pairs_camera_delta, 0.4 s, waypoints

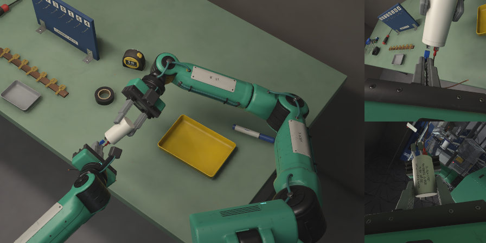R -149 11 1586, -49 75 -44, 64 65 40, 39. L -223 69 1593, -6 -47 88, 64 66 39, 4. Camera 2427, 1 -56 -83

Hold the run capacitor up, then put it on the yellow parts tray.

R: position x=+0 y=+0 z=+0 grip=-10 | L: position x=+0 y=+0 z=+0 grip=-3
